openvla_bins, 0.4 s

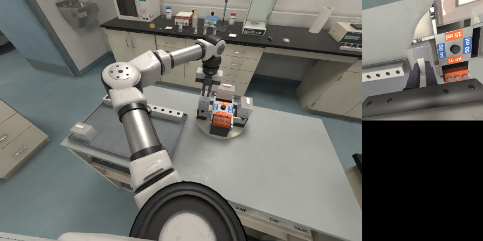R 123 -134 689, 0 64 77, 97 20 -16, 13. Base. Head 6 50. Camera 608, 0 -64 -77

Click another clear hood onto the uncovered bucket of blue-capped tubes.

128 129 129 128 128 128 61 128 128 128 128 128
